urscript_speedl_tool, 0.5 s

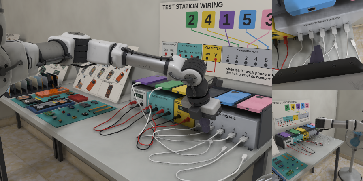R 226 352 783, 30 90 30, 71 0 -70, 0. Camera 407, 0 27 96, 100 1 0

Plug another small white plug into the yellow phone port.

speedl(in_tool([-0.011, 0.002, 0.047, -0.01, -0.01, 0.01]), a=5)
rq_move(255)
